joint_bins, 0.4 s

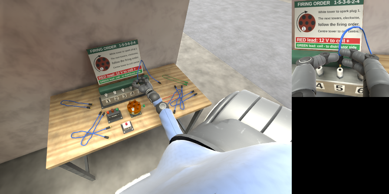R joints -7 7 21 107 -12 -18 105, 787 -500 163, 98 -16 -15, -17 -98 -7, 4, tips 0 -15 158, 15 6 161, -15 15 160. Torso joints 938. Base. Head -38 50. Camera 114 -54 900, 50 -40 -77, -62 -78 0

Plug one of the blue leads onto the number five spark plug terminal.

127 127 127 125 129 133 125 0 128 128 128 128 128 128 128 128 128 128 128 128 128 128 128
